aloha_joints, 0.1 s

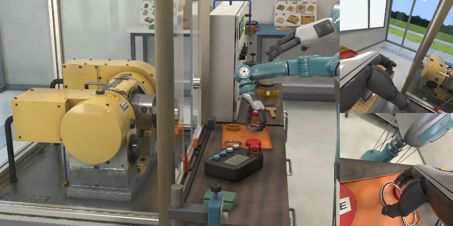R joints 55 77 -52 88 -68 94 65, 390 -440 66, 10 -3 -99, -52 85 -8, 63, tips 15 8 125, 22 86 125, 4 87 125. L joints 114 80 -37 117 97 -94 95, 401 333 519, 44 -67 -60, -82 -57 4, 96, tips 15 12 123, 21 -106 124, 4 -106 125. Torso joints 254. Base. Camera 628 1638 750, 5 -96 -29, -100 -5 -1
[1.988, 1.402, -0.641, 2.036, 1.691, -1.648, 1.655, 1.00, 0.015, 0.012, 0.123, 0.021, -0.106, 0.124, 0.004, -0.106, 0.125, 0.966, 1.336, -0.900, 1.535, -1.187, 1.647, 1.135, 0.66, 0.015, 0.008, 0.125, 0.022, 0.086, 0.125, 0.004, 0.087, 0.125, 0.254, 0.000, 0.000, 0.000]

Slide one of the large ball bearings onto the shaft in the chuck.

[1.987, 1.402, -0.641, 2.036, 1.691, -1.648, 1.655, 1.00, 0.015, 0.012, 0.123, 0.021, -0.106, 0.124, 0.004, -0.106, 0.125, 0.975, 1.355, -0.882, 1.599, -1.189, 1.609, 1.156, 0.50, 0.016, 0.033, 0.121, 0.021, 0.069, 0.124, 0.004, 0.078, 0.124, 0.254, 0.000, 0.000, 0.000]
